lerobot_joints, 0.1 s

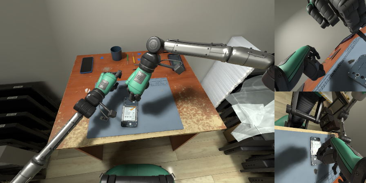R joints 93 29 -96 91 117 -73 -92, 428 -5 844, 13 6 -99, -81 58 -8, 0, tips 12 38 124, 21 48 122, 4 55 123, -9 33 67, -19 34 62. L joints 6 29 -24 111 -5 -9 22, 549 95 825, 73 -26 -63, -52 38 -76, 10, tips 17 -29 107, 18 -65 108, 6 -43 74, -10 -40 66, -21 -40 60. Torso joints 216. Base. Head 0 44. Camera 148 0 1257, 60 0 -80, 0 -100 0
{"right_j1.pos": 92.6, "right_j2.pos": 29.3, "right_j3.pos": -95.6, "right_j4.pos": 91.4, "right_j5.pos": 117.2, "right_j6.pos": -72.8, "right_j7.pos": -92.0, "right_grip.pos": 0, "right_thumb_x.pos": 12.1, "right_thumb_y.pos": 38.2, "right_thumb_z.pos": 124.5, "right_index_x.pos": 20.6, "right_index_y.pos": 47.9, "right_index_z.pos": 122.4, "right_middle_x.pos": 4.1, "right_middle_y.pos": 54.5, "right_middle_z.pos": 123.0, "right_ring_x.pos": -8.8, "right_ring_y.pos": 32.6, "right_ring_z.pos": 67.2, "right_little_x.pos": -19.3, "right_little_y.pos": 34.1, "right_little_z.pos": 62.4, "left_j1.pos": 5.8, "left_j2.pos": 29.4, "left_j3.pos": -23.6, "left_j4.pos": 111.0, "left_j5.pos": -4.9, "left_j6.pos": -8.5, "left_j7.pos": 21.8, "left_grip.pos": 11, "left_thumb_x.pos": 17.3, "left_thumb_y.pos": -28.9, "left_thumb_z.pos": 106.6, "left_index_x.pos": 17.8, "left_index_y.pos": -65.4, "left_index_z.pos": 108.1, "left_middle_x.pos": 5.9, "left_middle_y.pos": -43.2, "left_middle_z.pos": 73.9, "left_ring_x.pos": -9.7, "left_ring_y.pos": -39.9, "left_ring_z.pos": 65.8, "left_little_x.pos": -20.9, "left_little_y.pos": -39.5, "left_little_z.pos": 59.5, "t1.pos": 216.5, "forward.pos": 0.0, "left.pos": 0.0, "turn_left.pos": 0.0, "pan.pos": 0.1, "tilt.pos": 43.9}

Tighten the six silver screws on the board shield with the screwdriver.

{"right_j1.pos": 92.4, "right_j2.pos": 22.8, "right_j3.pos": -95.1, "right_j4.pos": 83.7, "right_j5.pos": 117.8, "right_j6.pos": -85.0, "right_j7.pos": -110.7, "right_grip.pos": 0, "right_thumb_x.pos": 11.0, "right_thumb_y.pos": 46.1, "right_thumb_z.pos": 121.7, "right_index_x.pos": 20.3, "right_index_y.pos": 46.6, "right_index_z.pos": 122.0, "right_middle_x.pos": 4.7, "right_middle_y.pos": 49.0, "right_middle_z.pos": 120.3, "right_ring_x.pos": -9.0, "right_ring_y.pos": 32.6, "right_ring_z.pos": 66.8, "right_little_x.pos": -18.3, "right_little_y.pos": 34.2, "right_little_z.pos": 62.6, "left_j1.pos": 5.8, "left_j2.pos": 29.3, "left_j3.pos": -23.6, "left_j4.pos": 110.9, "left_j5.pos": -4.9, "left_j6.pos": -8.4, "left_j7.pos": 21.8, "left_grip.pos": 11, "left_thumb_x.pos": 17.3, "left_thumb_y.pos": -28.4, "left_thumb_z.pos": 106.8, "left_index_x.pos": 17.8, "left_index_y.pos": -64.7, "left_index_z.pos": 108.0, "left_middle_x.pos": 5.8, "left_middle_y.pos": -43.3, "left_middle_z.pos": 74.1, "left_ring_x.pos": -9.7, "left_ring_y.pos": -40.3, "left_ring_z.pos": 65.1, "left_little_x.pos": -20.7, "left_little_y.pos": -39.5, "left_little_z.pos": 59.7, "t1.pos": 217.2, "forward.pos": 0.0, "left.pos": 0.1, "turn_left.pos": 0.0, "pan.pos": 0.2, "tilt.pos": 43.9}
